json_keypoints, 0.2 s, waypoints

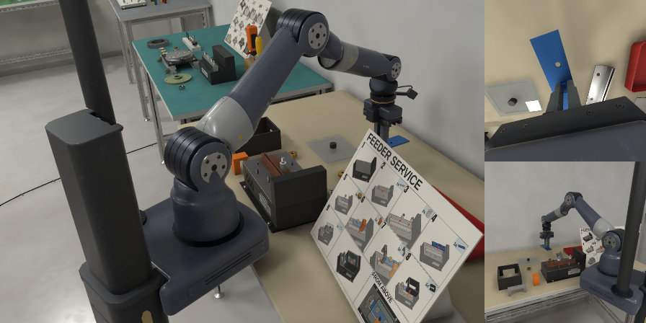R 665 -35 941, -1 0 -100, -27 -96 0, 11. Base. Camera -449 -792 1629, 54 69 -48, 75 -66 -10
{"arm": {"points": [666.3, -34.9, 1061.5, 669.0, -19.9, 941.4, 660.7, -49.8, 941.5]}, "base": [0.0, 0.0, 0.000]}

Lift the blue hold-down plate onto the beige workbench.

{"arm": {"points": [676.7, -38.3, 1019.4, 680.5, -28.9, 899.4, 673.1, -47.4, 899.4]}, "base": [0.0, 0.1, 0.000]}
